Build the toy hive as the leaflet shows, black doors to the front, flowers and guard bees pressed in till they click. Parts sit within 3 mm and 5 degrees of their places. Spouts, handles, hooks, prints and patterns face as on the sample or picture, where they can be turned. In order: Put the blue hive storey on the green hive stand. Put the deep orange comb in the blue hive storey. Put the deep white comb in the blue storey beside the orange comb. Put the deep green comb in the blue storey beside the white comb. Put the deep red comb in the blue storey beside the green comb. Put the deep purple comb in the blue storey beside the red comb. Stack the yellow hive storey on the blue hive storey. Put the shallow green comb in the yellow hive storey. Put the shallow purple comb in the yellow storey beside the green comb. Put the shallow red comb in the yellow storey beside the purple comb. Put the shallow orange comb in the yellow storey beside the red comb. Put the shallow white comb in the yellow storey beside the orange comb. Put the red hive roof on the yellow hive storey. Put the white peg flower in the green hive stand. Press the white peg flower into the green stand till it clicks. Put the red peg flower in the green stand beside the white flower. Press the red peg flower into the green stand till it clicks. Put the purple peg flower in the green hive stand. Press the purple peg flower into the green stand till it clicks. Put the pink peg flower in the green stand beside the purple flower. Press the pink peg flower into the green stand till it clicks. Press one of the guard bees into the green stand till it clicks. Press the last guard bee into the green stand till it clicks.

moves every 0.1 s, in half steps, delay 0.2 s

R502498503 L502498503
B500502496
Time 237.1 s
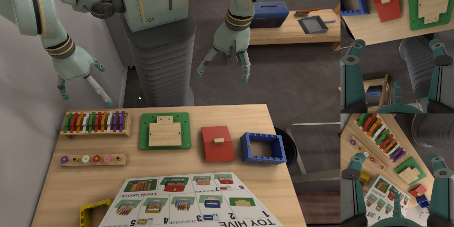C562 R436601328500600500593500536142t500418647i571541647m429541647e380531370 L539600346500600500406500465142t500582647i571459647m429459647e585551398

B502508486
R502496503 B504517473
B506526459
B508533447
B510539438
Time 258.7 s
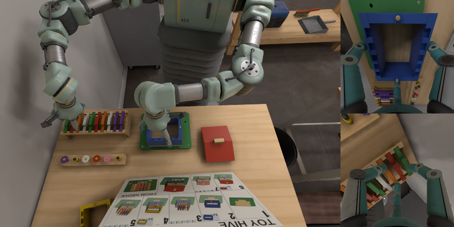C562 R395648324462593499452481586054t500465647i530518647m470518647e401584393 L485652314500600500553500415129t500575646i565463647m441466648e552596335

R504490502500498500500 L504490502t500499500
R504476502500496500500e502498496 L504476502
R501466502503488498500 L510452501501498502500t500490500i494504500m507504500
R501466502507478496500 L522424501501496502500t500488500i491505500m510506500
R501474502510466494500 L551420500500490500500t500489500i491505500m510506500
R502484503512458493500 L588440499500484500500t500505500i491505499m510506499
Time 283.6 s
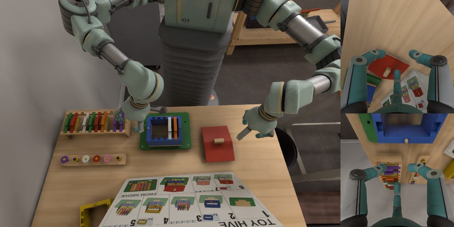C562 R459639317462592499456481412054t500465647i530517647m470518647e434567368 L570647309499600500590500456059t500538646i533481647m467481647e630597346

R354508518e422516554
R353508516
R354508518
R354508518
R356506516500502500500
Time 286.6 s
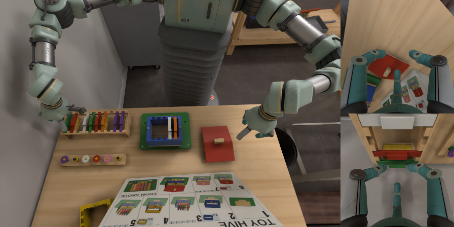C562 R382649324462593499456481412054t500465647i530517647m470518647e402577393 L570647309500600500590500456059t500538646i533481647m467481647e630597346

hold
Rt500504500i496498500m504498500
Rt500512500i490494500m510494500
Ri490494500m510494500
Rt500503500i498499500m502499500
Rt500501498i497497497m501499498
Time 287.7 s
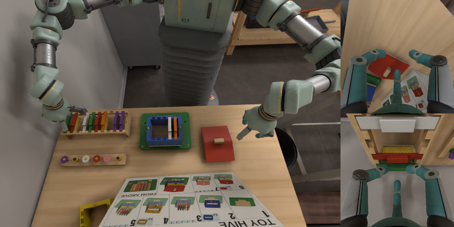C562 R382651324463593499455482412039t500471646i525515646m478512645e401578393 L570647309500600500590500456059t500538646i533481647m467481647e630597346

R499496503
R499484503
R499466503
R501434502
R504406502
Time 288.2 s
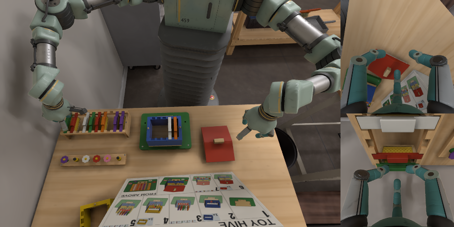C562 R382651324463593499456481412036t500472646i525515646m482510644e401578393 L570647309500600500590500456059t500538646i533481647m467481647e630597346

R515382502t500505499i496493499e510444501
R532376499t500504499i497493499m499501501
R565396496
R595426492
R622458490
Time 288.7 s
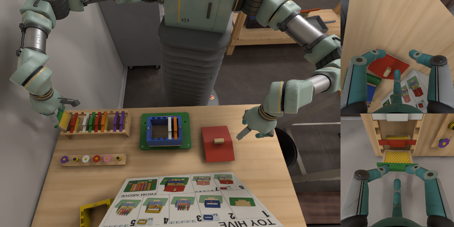C562 R384634324463593499455481412036t500472647i524516647m482511644e402568395 L570647309500600500590500456059t500538646i533481647m467481647e630597346

R634480490
R640492488
R641496490
R641496490
R641496490
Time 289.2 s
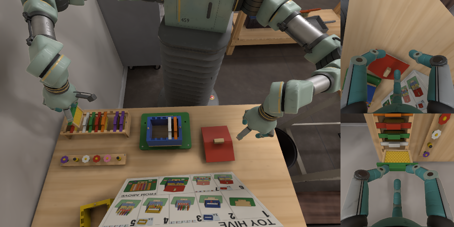C562 R406625322463593499456481412037t500472647i525515647m481511645e408561390 L570647309500600500590500456059t500538646i533481647m467481647e630597346

R643498489e566500442
R642498487e571506439
R640500488
R640498488
R641498490
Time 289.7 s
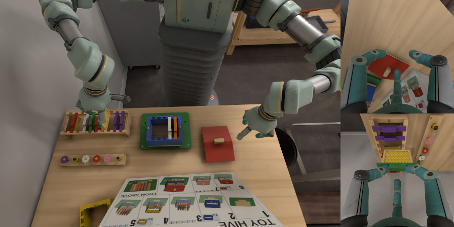C562 R434625319462593499456481412037t500472647i525515647m481511645e420559380 L570647309499600500590500456059t500538646i533481647m467481647e630597346

R641498490
R641498490
R638498489
R634498490
R625498490e603514462
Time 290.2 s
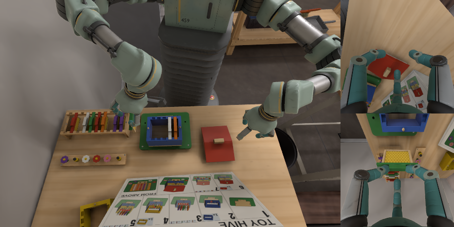C562 R462625316462593499456481412037t500472647i525515647m481511645e437558369 L570647309499600500590500456059t500538646i533481647m467481647e630597346

R601498493
R572498496
R539498500
hold
hold
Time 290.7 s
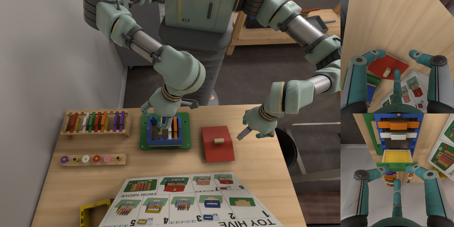C562 R485625314462593499455481412037t500472647i525515647m481511645e456560362 L571647309499600500590501456059t500538646i533481647m467481647e630597346

hold
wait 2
R499496503
hold
R498496504
hold
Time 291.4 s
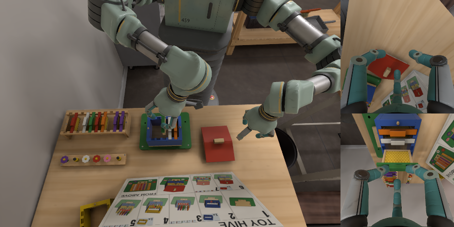C562 R487625314463593499456481412037t500472647i525515647m481511645e458560362 L570647309499600500590500456059t500538646i533481647m467481647e630597346

hold
R497510502500498500500
R497526502
R497550502498498501500
R498564501498498501500
R499566503496498500500
R499558503493498500500
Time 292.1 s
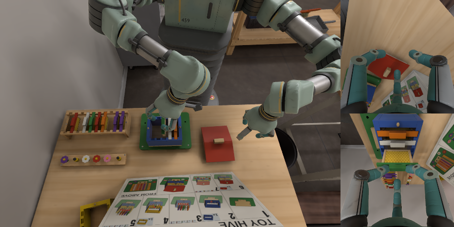C562 R487628314462593499456481412037t500472647i525515647m481511645e457562361 L570647309499600500590500456059t500538646i533481647m467481647e630597346

R499548505490498499500
R499538505490500499500
R498526504
R498516504
R499508505
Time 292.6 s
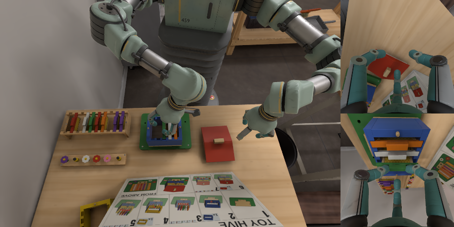C562 R487640314462592494457477413037t500472647i525515647m481511645e455569360 L570647309499600500590500456059t500538646i533481647m467481647e630597346

hold
R499502505
R498500504503500501500
R498502504504500500500
hold
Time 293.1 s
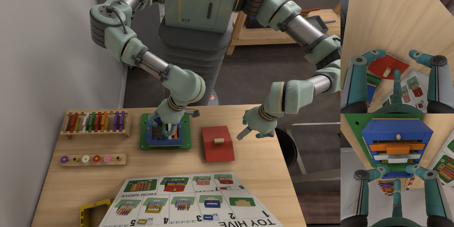C562 R487642314462592493457476413037t500472647i525515647m481511645e454571360 L570647309499600500590500456059t500538646i533481647m467481647e630597346

R499502503504500500500
R498502501504500500500
R498502501505500501500
R498502501504500500500
hold
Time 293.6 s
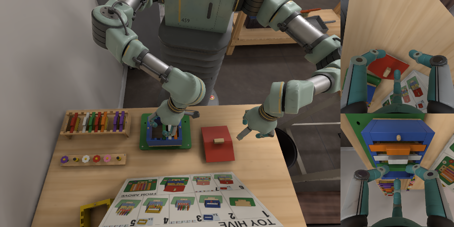C562 R487643314462593496457478412037t500472647i525515647m481511645e455571359 L570647309499600500590500456059t500538646i533481647m467481647e630597346

hold
R499498503
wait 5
R498500504
hold
hold
Rt500503499i497495498
Rt500501500i499498500
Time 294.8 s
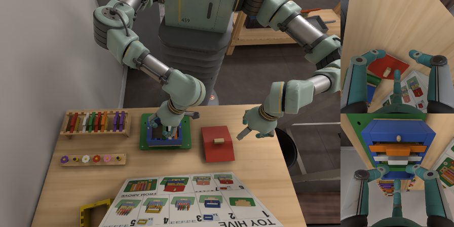C562 R487644314463593498457480412037t500472647i525516647m481511645e456572359 L570647309499600500590500456059t500538646i533481647m467481647e630597346

Rt500499500i501500500m499500500
Rt500497500i502501500m498501500
Rt500496500i503501500m496502500
Rt500495500i504502500m496503500
Rt500492501i506502500m492505501
Rt500492501i506502500m493504501
R499500503t500492501i506502500m494503501
Rt500493501
R499498503t500493501
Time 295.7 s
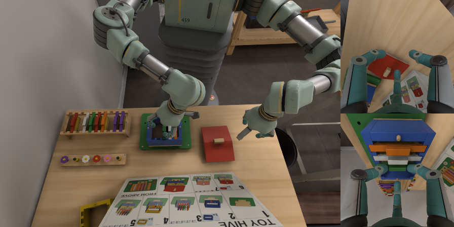C562 R487644314463593498457480412049t500467646i529518647m474516646e456572359 L570647309499600500590500456059t500538646i533481647m467481647e630597346

R498488504i502500500e503504498
R490474503t500498501i500499500
R465462507t500504499i495497499m503498499
R433458512t500508499i493496499m505497499
R399472519t500503500i498500500m499501500
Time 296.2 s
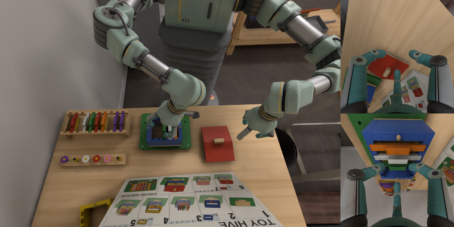C562 R487643314463593498457481412058t500460647i533519647m471517646e456572359 L570647309499600500590500456059t500538646i533481647m467481647e630597346

R378490522m497502501
R366504522
R363510524503500501500e401512541
R361512525i501500500
R361514525
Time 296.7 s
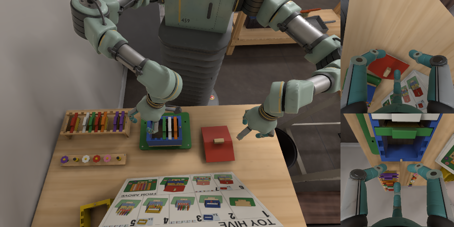C562 R469638316463593497457480412053t500465647i529517646m471517646e440567365 L570647309499600500590500456059t500538646i533481647m467481647e630597346

R359514526500502500500
R359512526
R358512524
R363512524
R371516522
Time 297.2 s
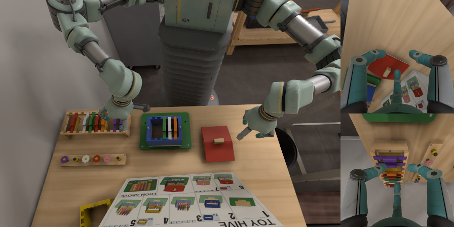C562 R441641320462593499456481412054t500465647i530517646m470517647e421569375 L570647309499600500590500456059t500538646i533481647m467481647e630597346

R384520521
R416524515
R449528512
R478522506501500502500
hold
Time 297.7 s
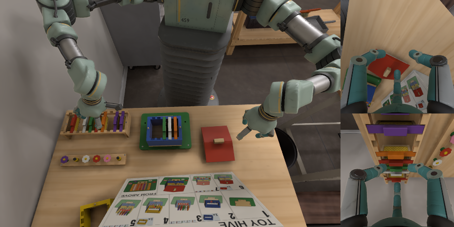C562 R418644324463593499456481412054t500465647i530517646m470517647e408571386 L570647309499600500590500456059t500538646i533481647m467481647e630597346

L501498502
hold
hold
hold
hold
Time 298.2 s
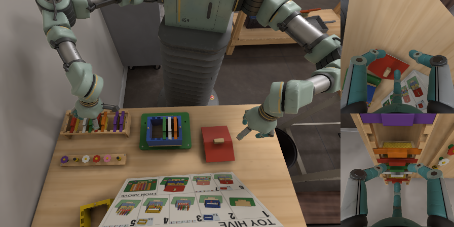C562 R414648325462593499456481412054t500465647i530517646m470517647e408573386 L570647309499600500590500456059t500538646i533481647m467481647e630597346

R503496501
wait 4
R500504504
R500512504
R501518506497502499500
R502518503
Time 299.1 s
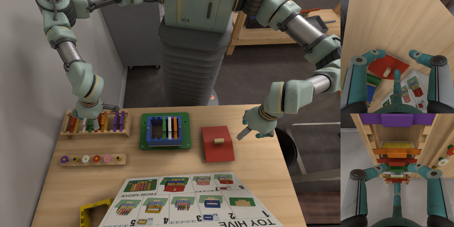C562 R414648324462593499456481412054t500465647i530517646m470517647e408573386 L570647309499600500590500456059t500538646i533481647m467481647e630597346

R502512503
R502506503500500500500
hold
Rt500508500i493496500m507496500
Rt500512500i490494500m510494500
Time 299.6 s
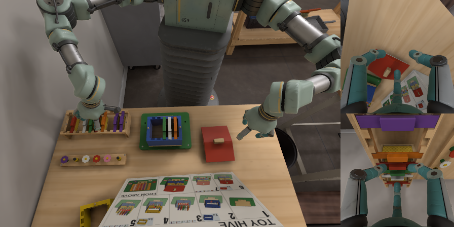C562 R414651325462593499455481413053t500465647i530517646m470517647e407575386 L570647309499600500590500456059t500538646i533481647m467481647e630597346

Rt500512500i490494500m511494500
Rt500500499i499499499m501499499
Rt500501498i496496497m501499498
hold
Rt500507499i492494498m505497499
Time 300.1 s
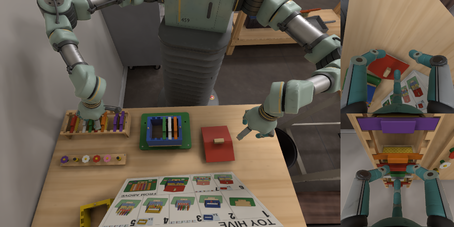C562 R415651325462593499456481412038t500473648i525516648m479512647e408575386 L570647309499600500590500456059t500538646i533481647m467481647e630597346

hold
hold
hold
R497492502
R497480502e500500500
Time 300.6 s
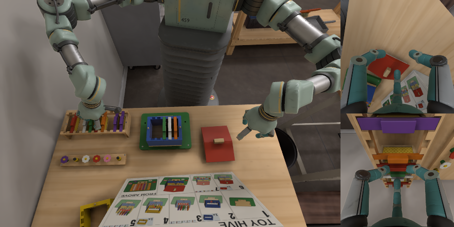C562 R415651325462593499456481412035t500473647i525516647m482510645e408575386 L570647309499600500590500456059t500538646i533481647m467481647e630597346

R498454501
R499422503
R510396501t500505498i494492497
R523382500
R551388495
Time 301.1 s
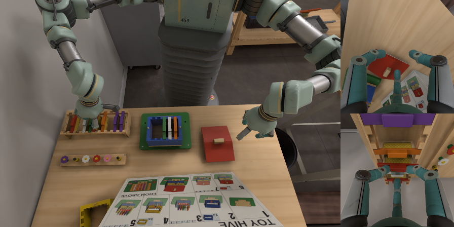C562 R414646325462593499456481412034t500473647i524517647m483510645e407572387 L570647309500600500590500456059t500538646i533481647m467481647e630597346

R580404489
R603422485
R617434481
R623442480
R629452481
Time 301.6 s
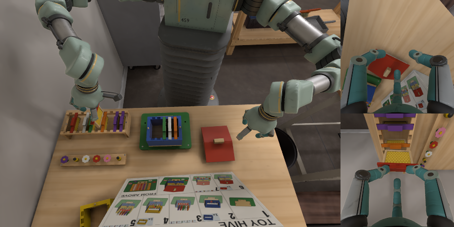C562 R425626323462593499456481412034t500473647i524516647m483510645e413559385 L570647309500600500590500456059t500538646i533481647m467481647e630597346

R631466482e587488443
R633484481i496492498
R633504481
R630520480
R629530481
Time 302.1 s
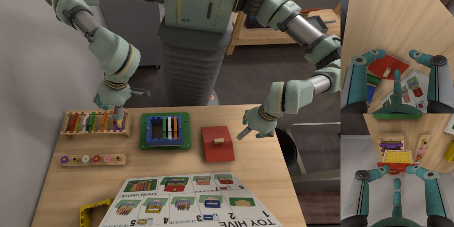C562 R450618319462592499456481412034t500473647i524516647m483510645e429554375 L570647309499600500590500456059t500538646i533481647m467481647e630597346

R622534482
R606530486
R580522489
R551512495
R525506499
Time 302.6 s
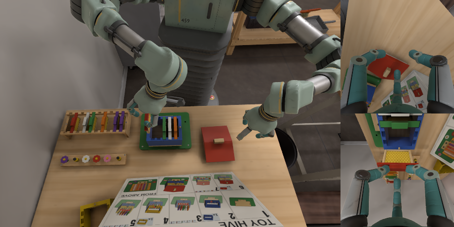C562 R475623315462592499456481412034t500473647i525515647m483510645e448557365 L571647309499600500590500456059t500538646i533481647m467481647e630597346

R508502502499500498500
hold
hold
hold
hold
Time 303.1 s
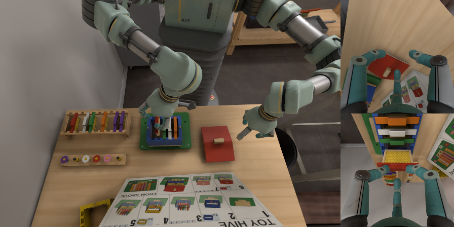C562 R482625314462593499456481413034t500473647i525515647m483510645e454559363 L570647309499600500590500456059t500538646i533481647m467481647e630597346

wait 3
R498510504
R498526504
R498548504501498502500e499544487
R498562504
R499564505498498501500
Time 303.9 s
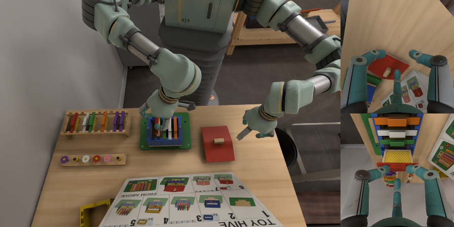C562 R482627314462593499455481413034t500473647i525515647m483510645e453560363 L570647309499600500590500456059t500538646i533481647m467481647e630597346

R499558505494498501500
R499546505491500501500
R500538504490500499500
R500526504
R499516503
